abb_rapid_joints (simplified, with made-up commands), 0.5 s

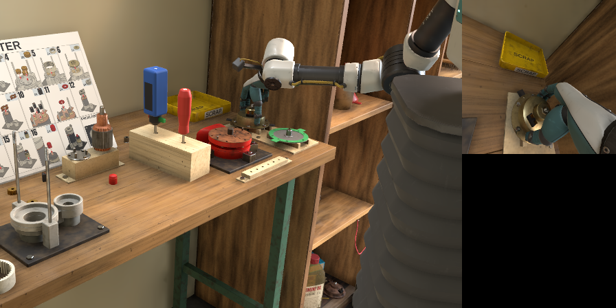R joints 7 35 76 1 -66 65, 422 -571 36, 0 0 -100, 44 -90 0, 72, tips 14 5 125, 23 92 126, 7 92 125, -10 43 56, -22 42 51. Torso joints 452. Base. Camera 351 975 557, 7 -92 -38, -99 -11 7
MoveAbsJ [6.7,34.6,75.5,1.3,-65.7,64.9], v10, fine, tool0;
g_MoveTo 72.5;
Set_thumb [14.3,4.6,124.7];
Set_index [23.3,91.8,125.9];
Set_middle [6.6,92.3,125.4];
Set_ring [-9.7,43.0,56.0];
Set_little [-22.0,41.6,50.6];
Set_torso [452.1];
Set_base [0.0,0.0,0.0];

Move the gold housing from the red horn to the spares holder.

MoveAbsJ [6.6,34.7,75.9,1.4,-65.9,65.0], v10, fine, tool0;
g_MoveTo 76.9;
Set_thumb [14.3,0.9,124.6];
Set_index [23.6,95.1,125.7];
Set_middle [6.3,95.5,125.4];
Set_ring [-9.9,42.4,55.7];
Set_little [-21.7,41.6,50.6];
